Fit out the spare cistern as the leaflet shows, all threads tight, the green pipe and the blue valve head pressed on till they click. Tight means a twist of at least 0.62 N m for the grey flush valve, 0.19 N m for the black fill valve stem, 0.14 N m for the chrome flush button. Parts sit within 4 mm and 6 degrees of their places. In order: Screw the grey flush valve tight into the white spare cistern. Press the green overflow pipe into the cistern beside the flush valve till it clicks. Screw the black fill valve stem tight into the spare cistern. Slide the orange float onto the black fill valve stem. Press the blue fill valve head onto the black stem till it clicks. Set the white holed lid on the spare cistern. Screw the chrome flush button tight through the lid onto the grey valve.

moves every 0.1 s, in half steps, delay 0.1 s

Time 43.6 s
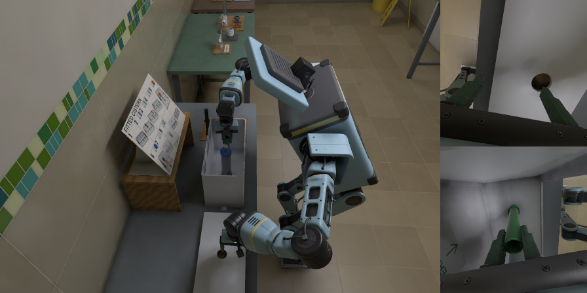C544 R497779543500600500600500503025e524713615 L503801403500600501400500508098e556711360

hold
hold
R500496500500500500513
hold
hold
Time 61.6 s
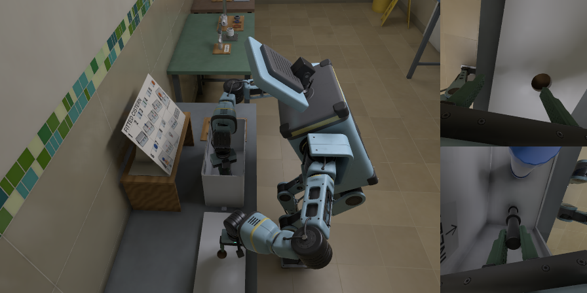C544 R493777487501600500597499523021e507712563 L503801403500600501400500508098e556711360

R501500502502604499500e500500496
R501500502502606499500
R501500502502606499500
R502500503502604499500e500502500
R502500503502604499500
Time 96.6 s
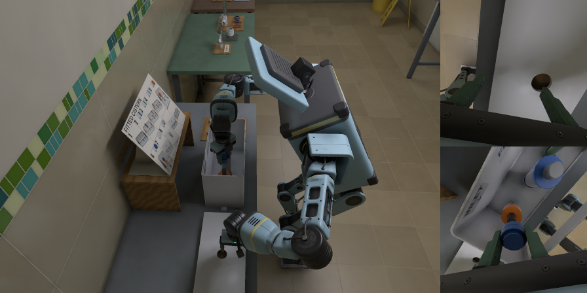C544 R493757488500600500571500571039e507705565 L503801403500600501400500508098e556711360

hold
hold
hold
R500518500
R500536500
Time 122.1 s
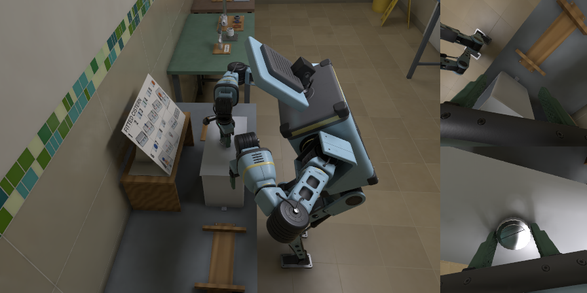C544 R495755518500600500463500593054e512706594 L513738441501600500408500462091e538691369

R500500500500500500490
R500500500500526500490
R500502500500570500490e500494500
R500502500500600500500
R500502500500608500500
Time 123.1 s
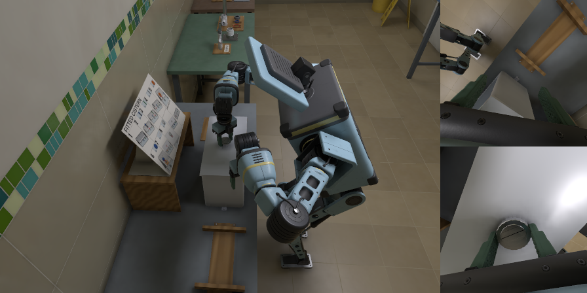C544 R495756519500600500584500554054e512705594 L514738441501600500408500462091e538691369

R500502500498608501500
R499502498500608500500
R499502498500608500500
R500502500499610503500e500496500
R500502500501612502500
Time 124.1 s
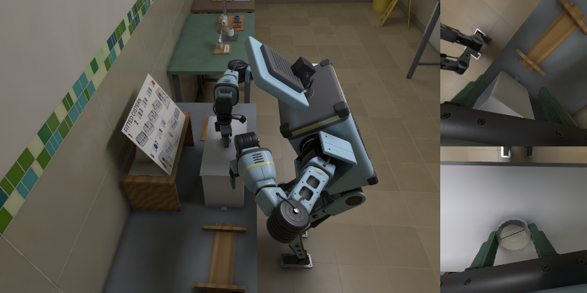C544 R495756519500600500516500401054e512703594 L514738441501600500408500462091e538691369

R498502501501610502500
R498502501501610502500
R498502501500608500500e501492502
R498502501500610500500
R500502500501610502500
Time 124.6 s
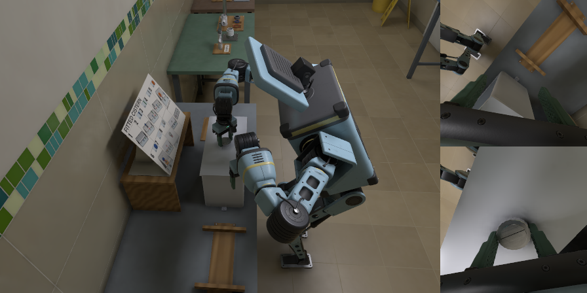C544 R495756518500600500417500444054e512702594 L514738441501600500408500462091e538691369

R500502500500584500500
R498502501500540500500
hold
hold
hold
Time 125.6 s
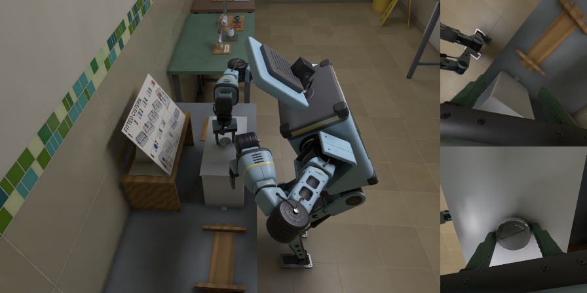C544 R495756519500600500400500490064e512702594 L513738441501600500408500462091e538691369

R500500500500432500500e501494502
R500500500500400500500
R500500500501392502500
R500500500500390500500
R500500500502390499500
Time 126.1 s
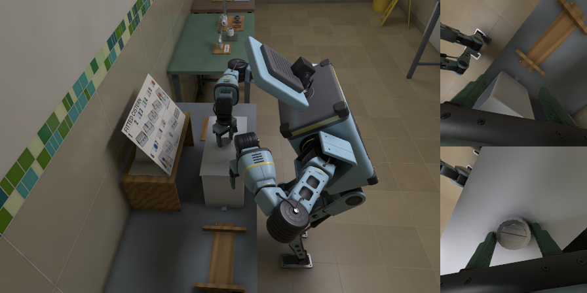C544 R495756519500600500434500425064e512702594 L513738441501600500408500462091e538691369

R500500500500390500500e500498500
R500500500500392500500
R500500500500390500500
R500500500500390500500
R500500500500392500500e500500500
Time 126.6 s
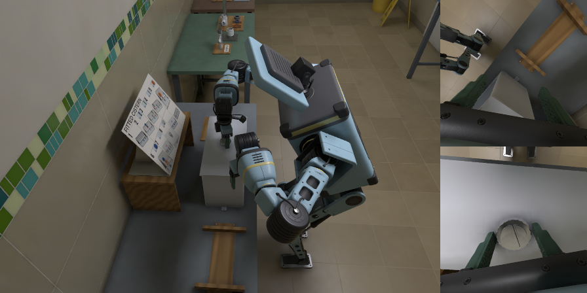C544 R495756518500600500532500405064e512704594 L514738441501600500408500462091e538691369

R500500500500390500500
R500500500501390502500
R500500500501390502500e500500500
R500500500502390499500
R500500500502392499500
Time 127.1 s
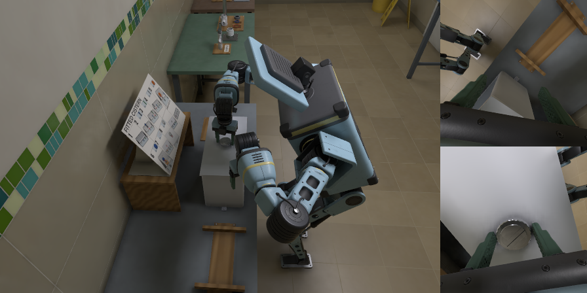C544 R495756519500600500598500480064e512704594 L513738441501600500408500462091e538691369

R500500500500392500500
R500500500500390500500e500500500
R500500500500390500500
R500500500500390500500
R500500500500390500500e500500500
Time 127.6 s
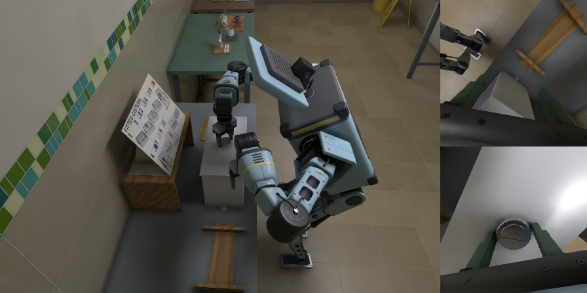C544 R495756518500600500567500574064e512705594 L514738441501600500408500462091e538691369

R500500500500392500500
R500500500500392500500
R500500500500390500500e500500500
R500498500500414500500
R500500500500460500500
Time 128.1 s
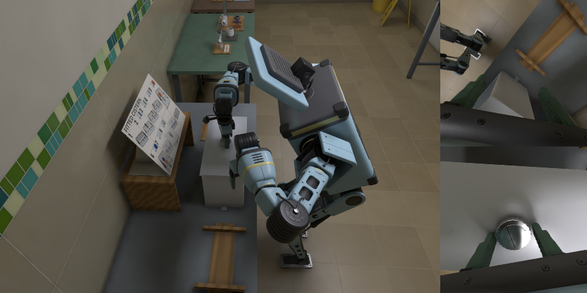C544 R495756519500600500472500596064e512706594 L513738441501600500408500462091e538691369

hold
R500500500500500500500
hold
R500500500500500500486
hold
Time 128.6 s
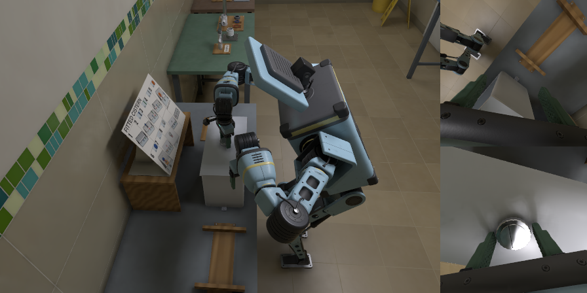C544 R495756519500600500463500593064e512706594 L513738441501600500408500462091e538691369

hold
hold
R500500500500526500500
R500500500500570500494
R500500500500598500500e500496500
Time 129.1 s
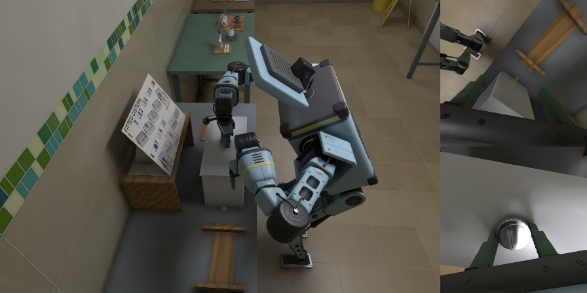C544 R495756519500600500477500597055e512706594 L513738441501600500408500462091e538691369

R500500500500608500500
R500500500500610500500
R500500500500610500500e500496500
R500500500500608500500
R500500500500610500500
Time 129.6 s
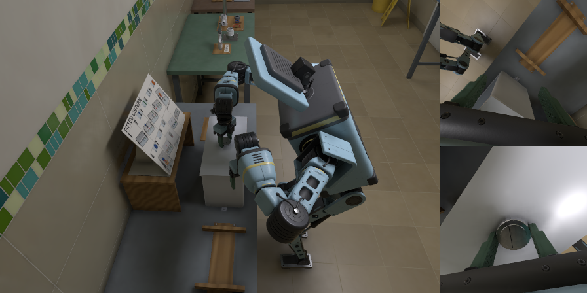C544 R495756519500600500571500570055e512705594 L513738441501600500408500462091e538691369

R500500500500610500500e500496500
R500500500500610500500
R500500500500610500500
R500500500500608500500e501496502
R500500500500610500500
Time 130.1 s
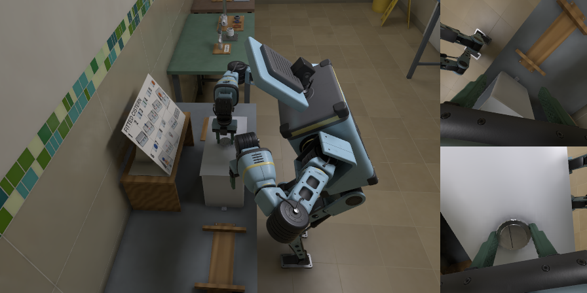C544 R495756519500600500596500474055e512705594 L513738441501600500408500462091e538691369

R500500500500608500500
R500500500500608500500e500494500
R500500500501608502500
R500500500501610502500
R498500501500612500500
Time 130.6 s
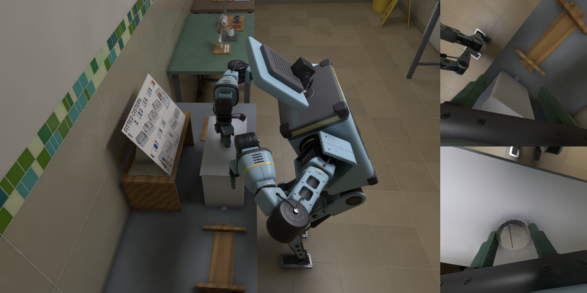C544 R495757518500600500527500404055e512704594 L514738441501600500408500462091e538691369

R500500500500610500500e500496500
R500500500501610502500
R500500500500610500500e501492502
R500502500500608500500
R500502500500610500500
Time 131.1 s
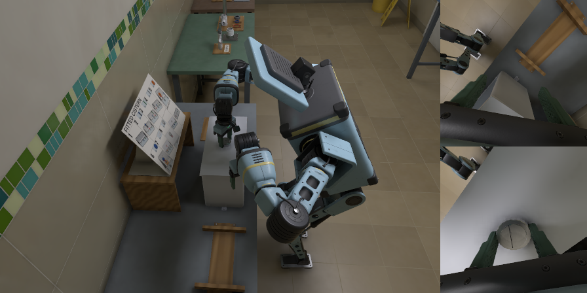C544 R495757519500600500430500428055e512703594 L513738441501600500408500462091e538691369

R500502500500610500500e500494500
R500500500500586500500
R500500500500542500500
hold
hold
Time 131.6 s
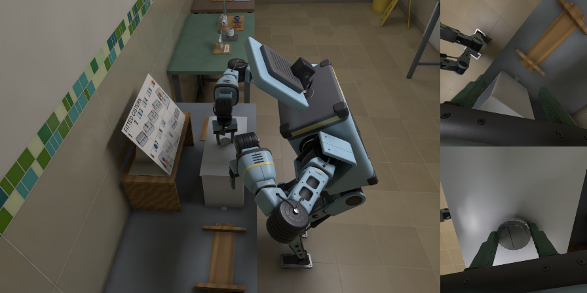C544 R495757518500600500401500488055e512702594 L513738441501600500408500462091e538691369

hold
R498500501500504500513
hold
hold
hold
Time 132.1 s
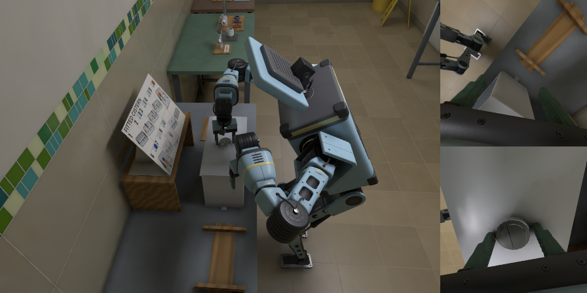C544 R495757519500600500401500489068e512702594 L513738441501600500408500462091e538691369

R502494499500498500500
R502474499500488500500
R504454507500478500500
R515442521500470500500
R529442539500466500500
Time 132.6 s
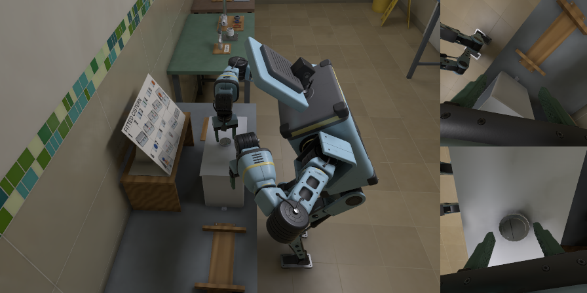C544 R496750520500600500402500478068e512700595 L513738441501600500408500462091e538691369

R541454555500466500500
R549468568500464500500
R552480573500464500500e542492572
R554490572502464499500
R551494567502466499500
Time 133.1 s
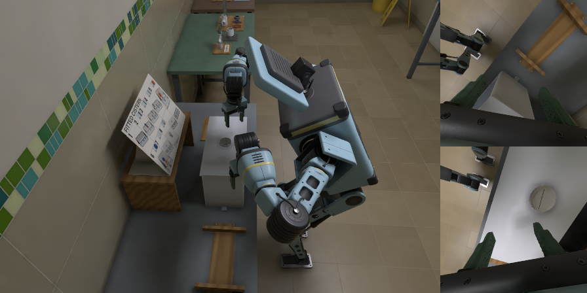C544 R508740537499600500415499447068e521695610 L513738441501600500408500462091e538691369

R543498558502468499500
R533500546501470497500
R523502533501474497500
R509500515500486500500
R502500503
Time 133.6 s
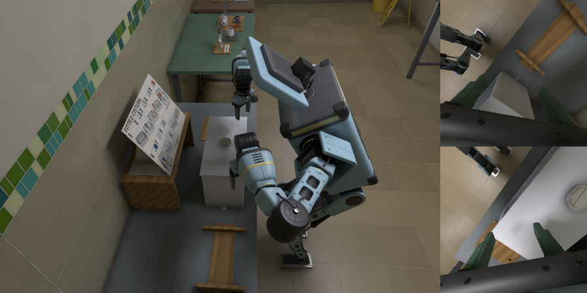C544 R518739549500600500433500426068e531697624 L514738441501600500408501462091e538691369

hold
hold
hold
hold
hold
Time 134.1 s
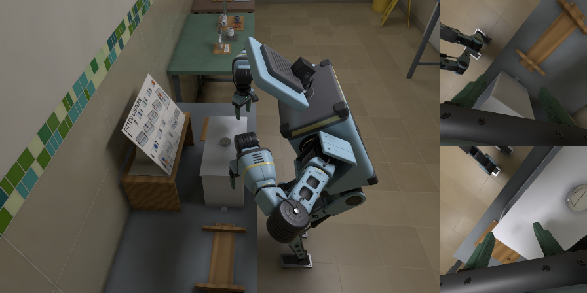C544 R518739549500600500434500425068e532697624 L513738441501600500408500462091e538691369

hold
hold
hold
hold
hold
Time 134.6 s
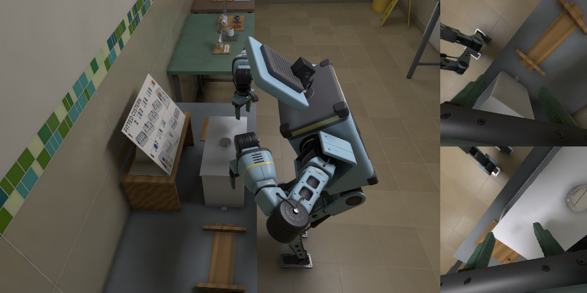C544 R518739549500600500433500425068e532697624 L513738441501600500408500462091e538691369

hold
hold
hold
hold
hold
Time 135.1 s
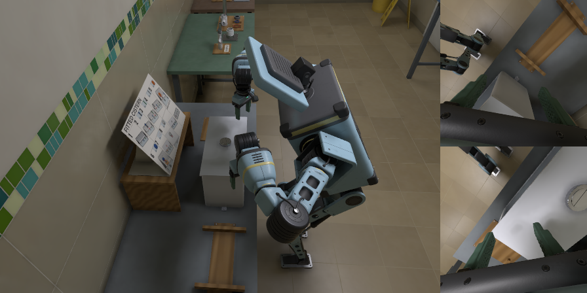C544 R518739549500600500433500425068e532697624 L513738441501600500408500462091e538691369

done
